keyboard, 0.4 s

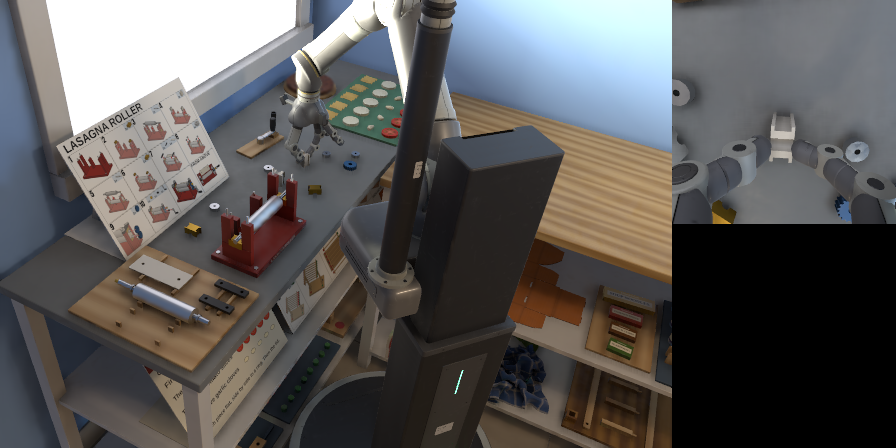R -13 969 1565, 0 100 0, 68 0 74, 17, tips 0 -23 174, 30 123 159, 0 16 174, -30 118 163. Base. Camera 1870, 5 62 79, 100 -8 0

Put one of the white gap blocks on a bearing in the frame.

> f1 z19 thumb 0 -9 4 index 0 1 -1 middle 0 12 4 ring 0 2 -2
